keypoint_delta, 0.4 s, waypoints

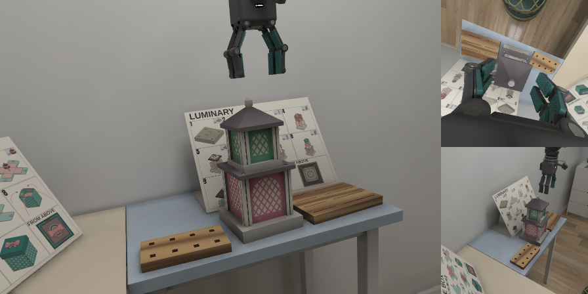R 78 -22 648, 0 100 1, -94 0 -35, 80. Camera 335, -2 20 98, 99 10 0

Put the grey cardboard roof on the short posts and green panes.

R510491478501500498501501499
